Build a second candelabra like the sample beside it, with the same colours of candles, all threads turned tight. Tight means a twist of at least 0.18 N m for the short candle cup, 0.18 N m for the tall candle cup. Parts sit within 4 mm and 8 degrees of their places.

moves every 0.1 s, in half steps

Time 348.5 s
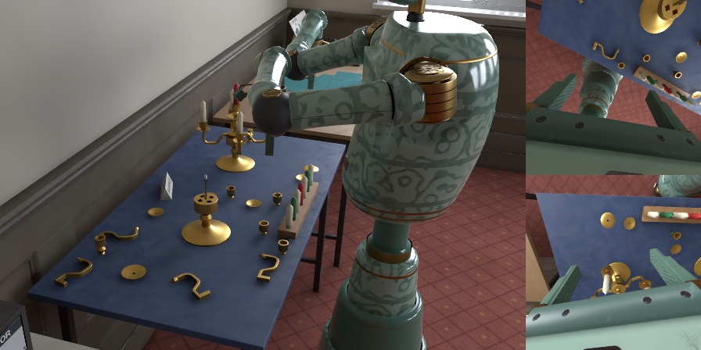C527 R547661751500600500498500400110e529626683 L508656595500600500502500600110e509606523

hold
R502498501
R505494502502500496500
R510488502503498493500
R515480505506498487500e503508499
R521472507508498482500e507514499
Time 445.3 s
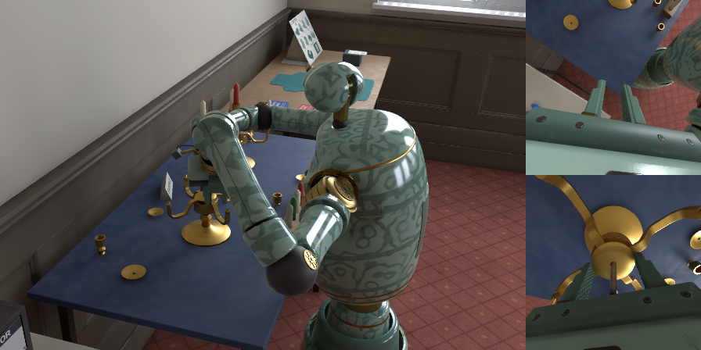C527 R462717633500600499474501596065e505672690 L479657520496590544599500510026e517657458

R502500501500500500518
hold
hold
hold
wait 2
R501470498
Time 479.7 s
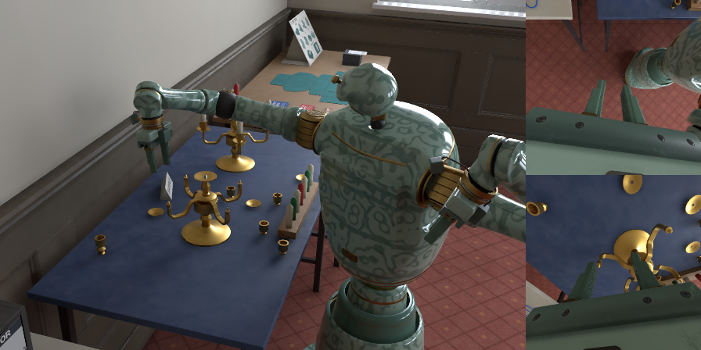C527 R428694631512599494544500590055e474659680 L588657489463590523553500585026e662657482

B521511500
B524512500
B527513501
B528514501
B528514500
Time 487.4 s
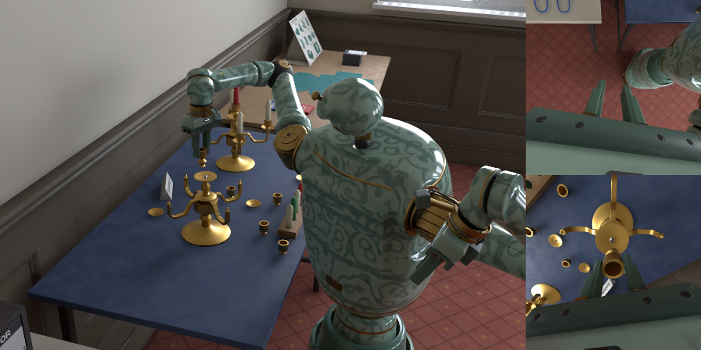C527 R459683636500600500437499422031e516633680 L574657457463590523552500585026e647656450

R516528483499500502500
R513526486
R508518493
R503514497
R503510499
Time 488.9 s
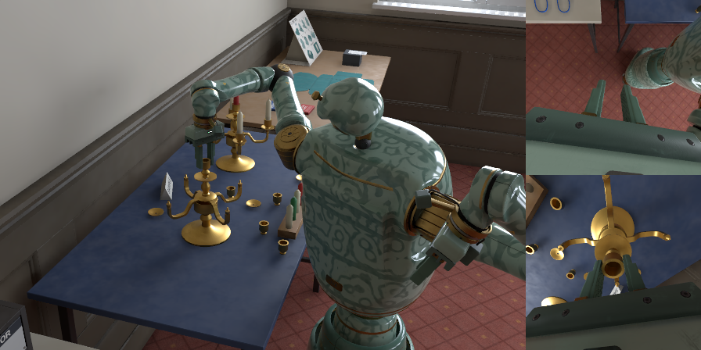C527 R462691633499600500421499439031e516637682 L574657457462590523552500585026e647656450

R500502500498618499500
R500502500497622501500e497516503
R500502500497624501500
R498502499497622501500e492522503
R498502499499624502500
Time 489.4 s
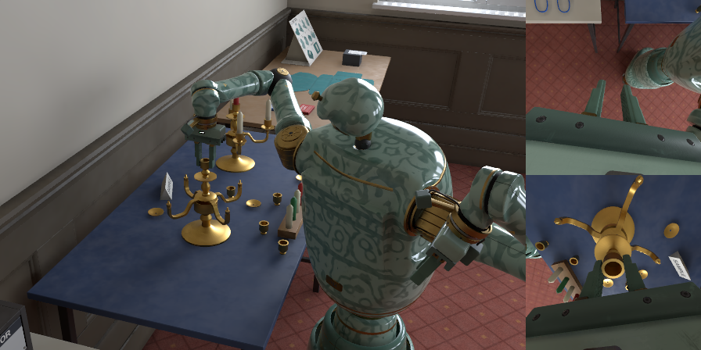C527 R462691633499600500410499543031e515641683 L574657457462590523552500585026e647657450

R498502499499624502500e491524505
R498502499497624501500
R498500499497624501500
R496500498499622502500e490520502
R496500500500622500500
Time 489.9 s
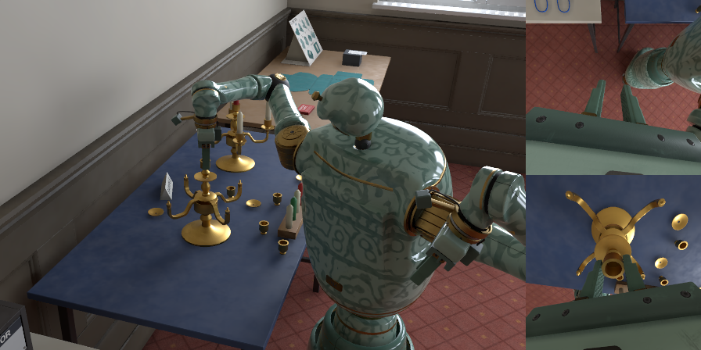C527 R462691633499600500498500600031e513646684 L574657457462590523552500585026e647657450

R496500500497624501500e490524502
R496500500497624501500
R496500500497622501500e490526502
R496500500499624502500
R496500500499624502500e490528502
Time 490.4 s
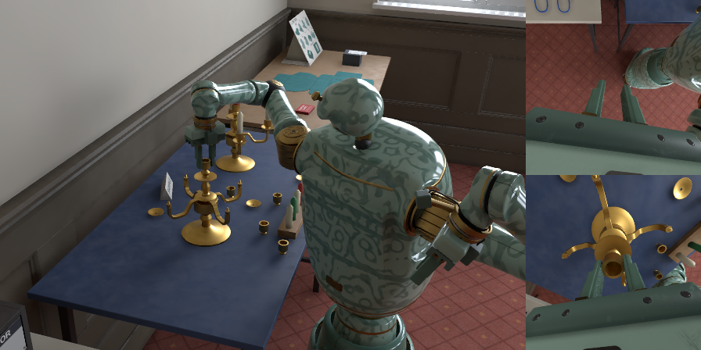C527 R462691633499600500589501546031e511651684 L574657457462590523552500585026e647657450

R497500503497624501500
R497500503497624501500
R497500503499624502500e490530502
R497500503499624502500
R497500501499624502500
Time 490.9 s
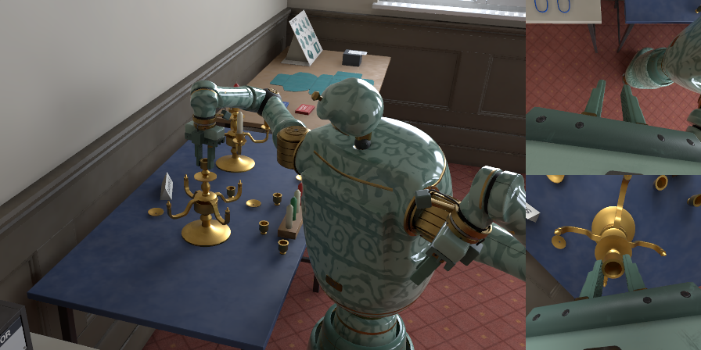C527 R462691633499600500581500441031e508658684 L574657457462590523552500585026e647656450

R497500501499624502500
R499500502499616502500e492526499
R499500502499582502500
R499500502499544502500
R499500502499522502500
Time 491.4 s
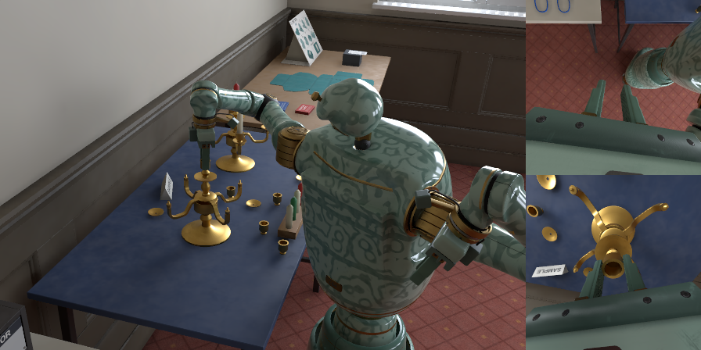C527 R462691633499600500520500402031e506662684 L574657457462590523552500585026e647657450

R500500500499514502500
hold
hold
hold
R500500500500500500513
hold
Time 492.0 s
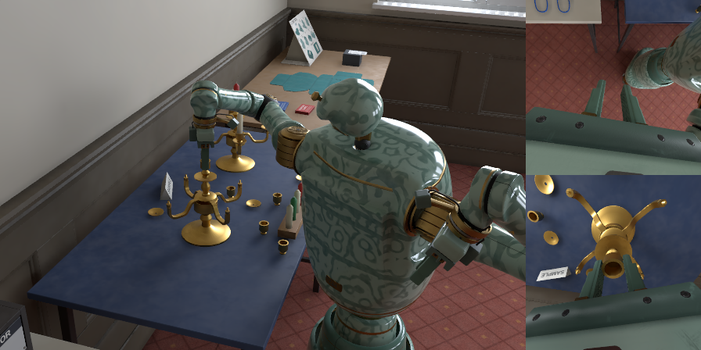C527 R462692633499600500516500401042e506663684 L574657457462590523552500585026e647657450

hold
hold
R499500502499474502500
R500500500500430500500
R502500501500396500500e510482502
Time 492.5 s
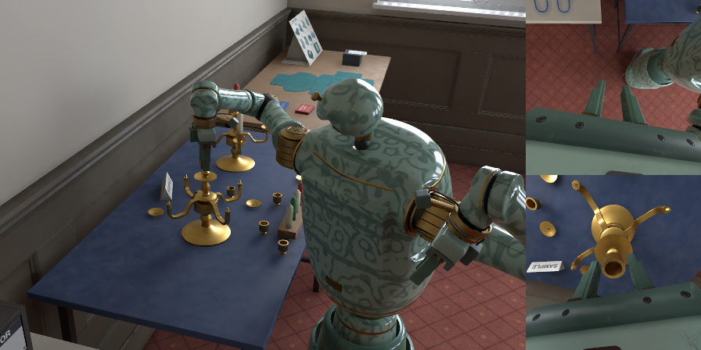C527 R462692633499600499537500407043e507661684 L574657457463590523552500585026e647657450

R502498501502384501500
R502498501502382501500
R502500501503384499500e508478501
R502500501500384500500
R502500501500384500500
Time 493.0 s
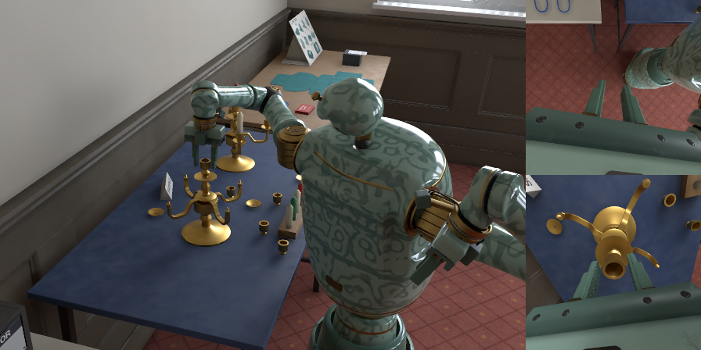C527 R462692633499600499599501486043e509655684 L574657457463590523552500585026e647656450

R502498501502384501500e509480500
R502498501502382501500
R500500500500384500500
R500500500500384500500e507480499
R502498501502384501500
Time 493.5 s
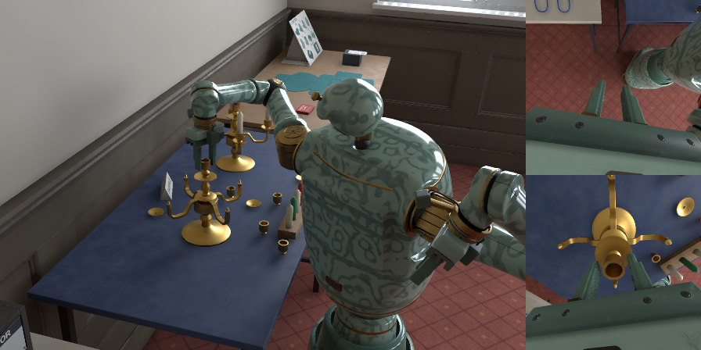C527 R462692633499600499561501579043e512650684 L574657457462590523552500585026e647656450

R502498501502384501500e506480496
R502500501500384500500
R500500500500382500500e508484497
R500500500500382500500
R500500500502382501500e505484498
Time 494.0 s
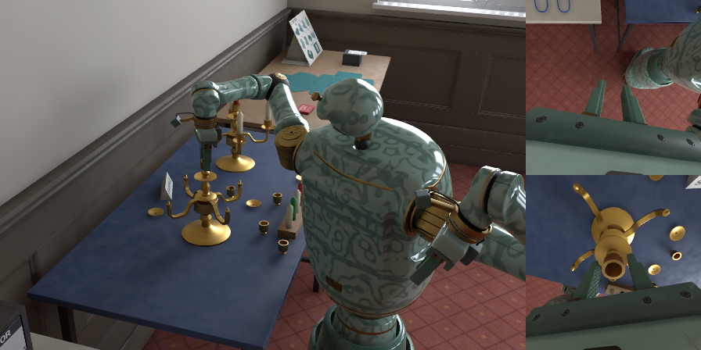C527 R462692633499600500461500592043e514644683 L574657457462590523552500585026e647657450

R502498501502384501500
R502498501500384500500e508486497
R502500501500384500500
R500500500500384500500
R500500500500384500500e503486497
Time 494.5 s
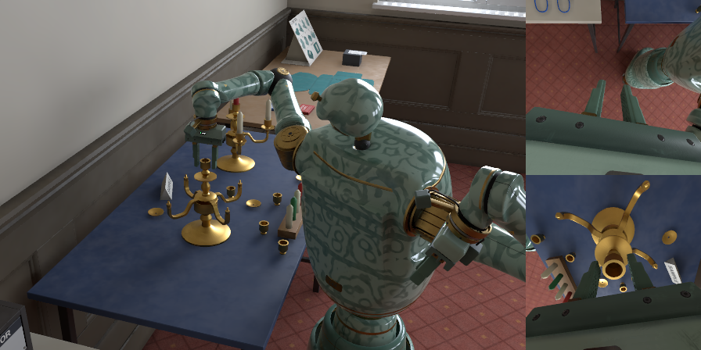C527 R462691633498600500401498512043e516640682 L574657457463590523552500585026e647657450

R500498500500384500500
R500500500502382501500e503490497
R501500503502382501500
R500500500500384500500
R502498501500384500500e502490496
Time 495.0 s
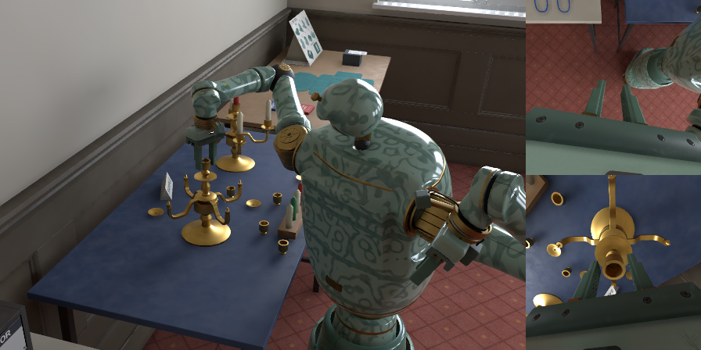C527 R462692633498600499441499419043e517636681 L574657457463590523552500585026e647657450

R500498500502408501500
R500500500502454501500
hold
hold
R501498503500500500500
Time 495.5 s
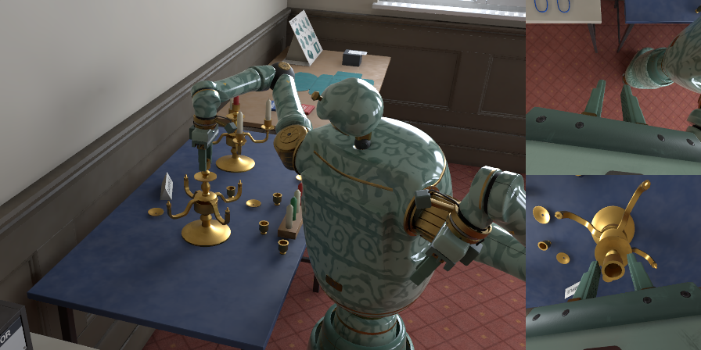C527 R462691633498600500478499402043e517635681 L574657457463590523552500585026e647657450

hold
hold
R500500500500500500460
R500500500500500500460
R502500501500500500470
hold
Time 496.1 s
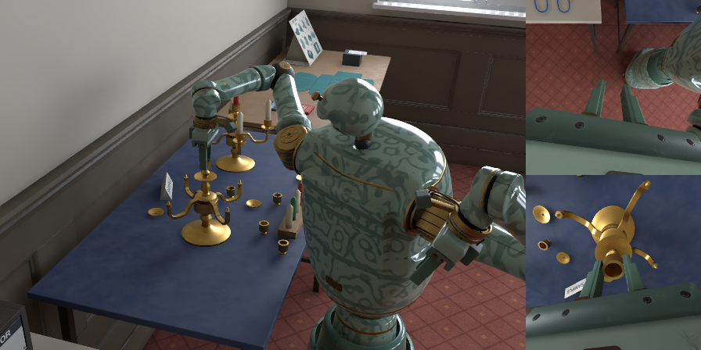C527 R462691633498600500479499402030e517635681 L574657457462590523552500585026e647657450

R502500501498526499500
R502500501498572499500
R502500501498608499500e496514505
R500500500498620499500
R502500501498622499500e496518505
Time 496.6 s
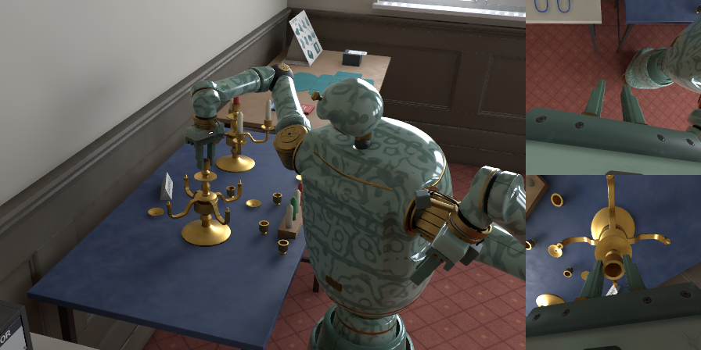C527 R462691633499600500423499436030e516637682 L574657457463590523552500585026e647656450

R502500501497622501500
R502500501497622501500e498518505
R502500501497620501500
R502500501497620501500e496520505
R502500501500622500500
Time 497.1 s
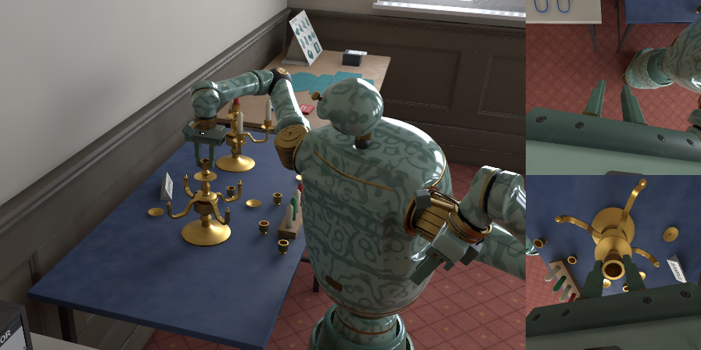C527 R462691633499600500407499538030e515641683 L574657457463590523552500585026e647657450

R502500501500622500500e494520504
R502500501500622500500
R502500501498622499500
R502500501497622501500e494522504
R502500501499620502500
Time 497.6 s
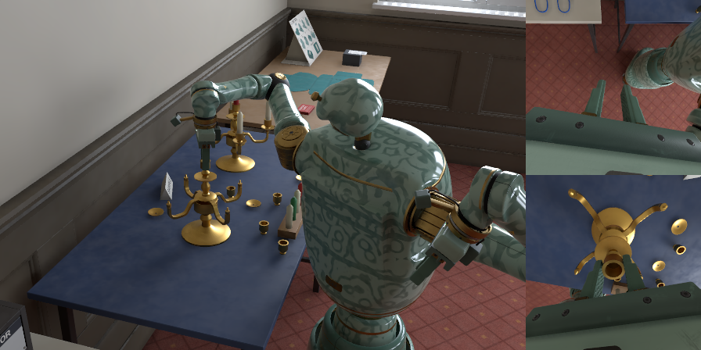C527 R462692633499600500492500600030e513646684 L574657457462590523552500585026e647657450

R502500501498620499500e492524503
R502500501498622499500
R502500501497622501500e493524501
R503500499497620501500
R503500499497622501500e492526503
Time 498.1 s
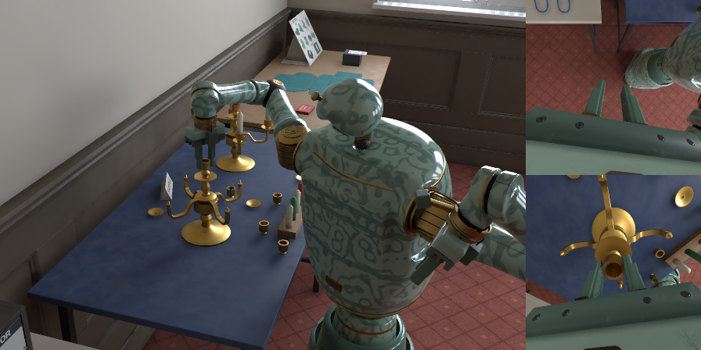C527 R462692633499600500584501554030e511651684 L574657457462590523552500585026e647657450

R503500499497622501500
R501500498497620501500e491526500
R500500500497620501500
R500500500497622501500e493530501
R500500500497622501500
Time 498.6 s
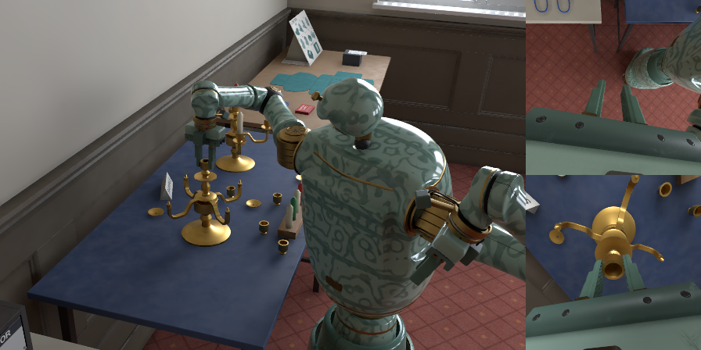C527 R462692633499600500586501450030e509657685 L574657457462590523552500585026e647657450

R500498500499622502500
R500498500500600500500e491522500
R500498500500562500500
R500498500499530502500
R500498500499516502500
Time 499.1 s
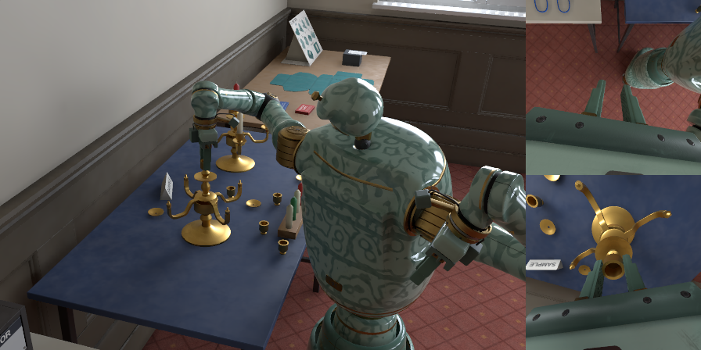C527 R462692633499600500531500405030e507662684 L574657457462590523552500585026e647657450

R500498500500510500500
hold
hold
R500498500500500500513
hold
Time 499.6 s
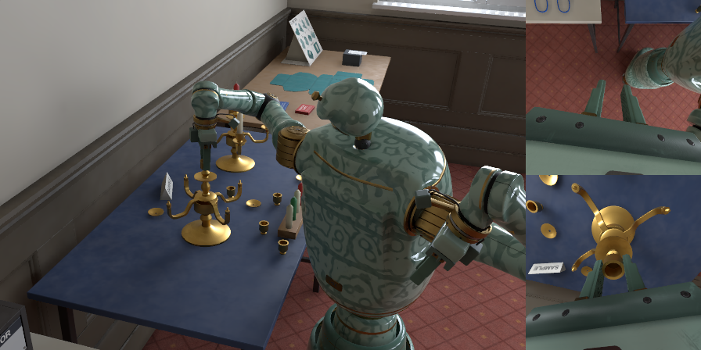C527 R462692633498600500527500404038e507662684 L574657457462590523552500585026e647656450

hold
hold
R500500500500492500500
R500500500500454500500
R502500501500412500500
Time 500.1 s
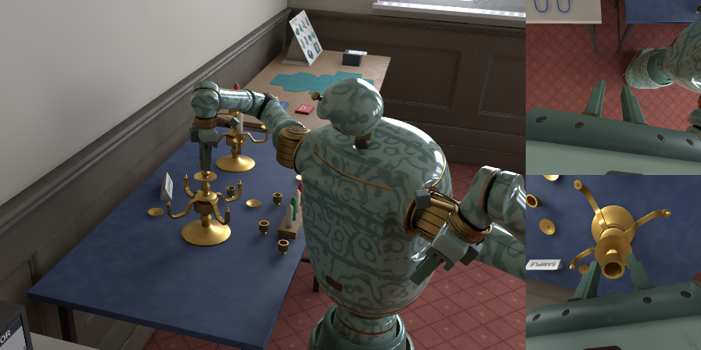C527 R462692633498600500539500408043e507661684 L574657457463590523552500585026e647656450

R502500501500390500500e511478500
R502500501500384500500
R500500500502384501500e507478499
R500498500502386501500
R500500500502384501500e508482501
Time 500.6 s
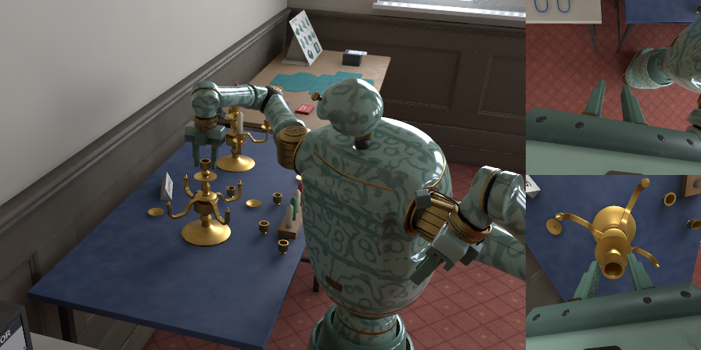C527 R462692633499600500599501485043e510655684 L574657457462590523552500585026e647657450

R499500502500384500500
R501500503500386500500
R502498501502386501500e509482500
R500500500502384501500
R500500500502384501500
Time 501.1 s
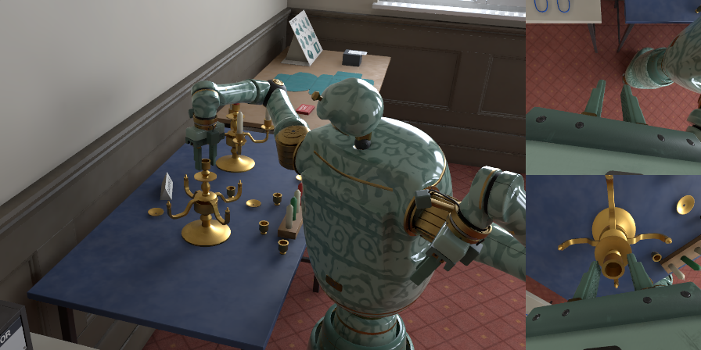C527 R462692633499600500563501577043e512650684 L574657457463590523552500585026e647657450

R500500500500386500500e509482500
R500498500500386500500
R499498502502384501500
R502500501502384501500e506484496
R502500501500384500500
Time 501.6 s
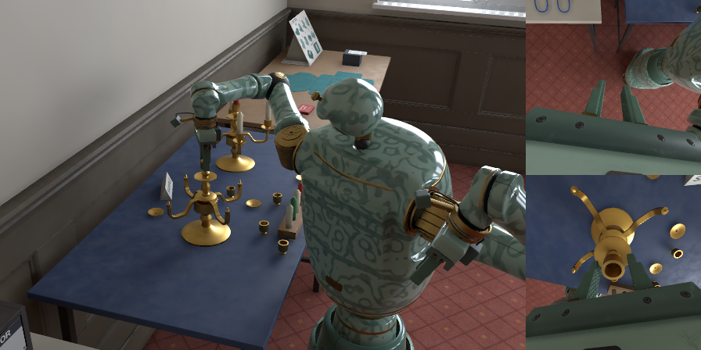C527 R462692633499600500465499594043e514644683 L574657457463590523552500585026e647657450

R500500500500386500500
R500498500500386500500e505484498
R500500500500384500500
R499500502500384500500e505488498
R500500500502384501500
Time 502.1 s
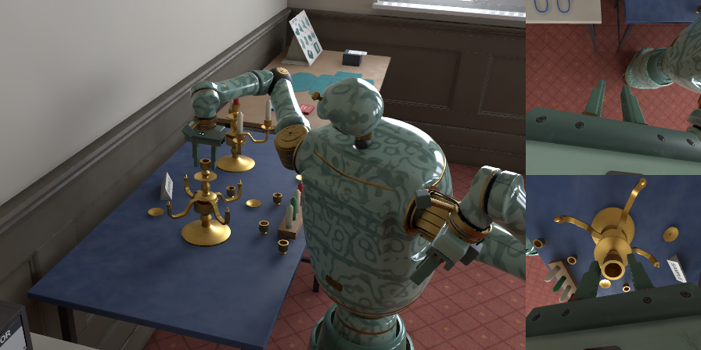C527 R462692633499600500402499518043e515640682 L574657457463590523552500585026e647656450

R500498500502386501500
R502498501500386500500e506488496
R502500501500384500500
R500500500500384500500e503492497
R500500500502384501500
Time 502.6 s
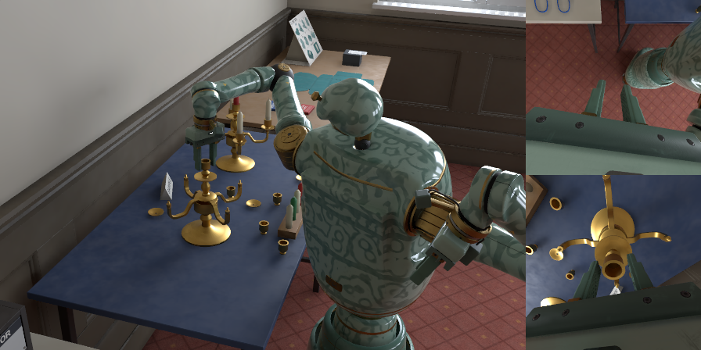C527 R462692633498600499435499424043e516636681 L574657457462590523552500585026e647657450

R500500500502392501500
R502500501500432500500
R502498501500474500500
R499498502500496500500
Re497506503
